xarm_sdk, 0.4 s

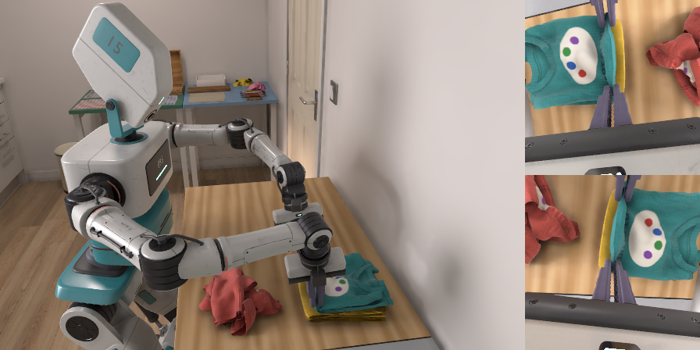R 586 -251 75, 6 28 -96, 98 17 11, 7. L 562 -117 75, 17 -26 -95, -97 -23 -11, 5. Base. Camera 531 -1051 795, -8 90 -43, 100 8 -2
right.set_servo_cartesian([586.0, -251.0, 74.9, 173.2, -15.1, 101.7])
right.set_gripper_position(44)
left.set_servo_cartesian([562.4, -116.9, 75.4, -173.5, -16.7, -78.2])
left.set_gripper_position(36)
base.move(0.0, 0.0, 0.0)

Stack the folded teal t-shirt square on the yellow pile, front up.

right.set_servo_cartesian([583.4, -251.9, 70.1, 177.3, -15.1, 102.1])
right.set_gripper_position(39)
left.set_servo_cartesian([560.2, -117.4, 70.9, -177.6, -16.6, -78.0])
left.set_gripper_position(29)
